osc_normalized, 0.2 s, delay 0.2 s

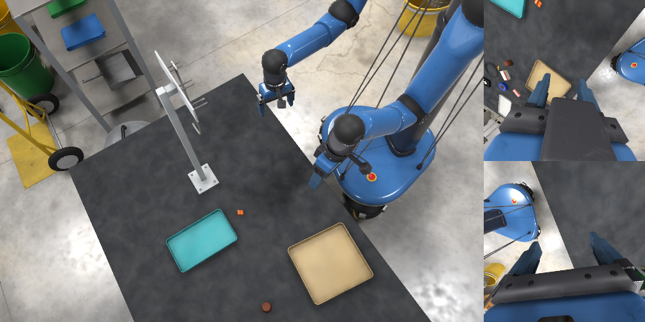R 527 50 981, 2 5 -100, 99 14 3, 94. L 485 368 1061, 29 12 -95, -80 -52 -31, 54. Camera 707 766 2155, -2 -43 -90, -97 24 -10

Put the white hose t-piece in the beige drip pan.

[0.000, 0.000, 0.000, 0.000, 0.000, 0.000, -1.00, 0.186, -0.230, 0.148, -0.101, -0.095, 0.284, -0.15]
